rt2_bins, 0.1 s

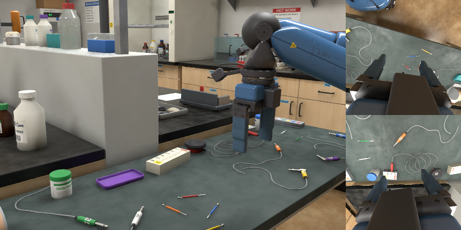R 625 -63 1036, 4 3 -100, 12 99 4, 94. L 502 399 1014, 1 -1 -100, 24 97 -1, 94. Base. Camera 308 1093 1238, 48 -85 -24, -87 -49 0

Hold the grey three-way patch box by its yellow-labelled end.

0 128 128 128 128 128 128 0 128 128 128 128 128 128 0 128 128 128
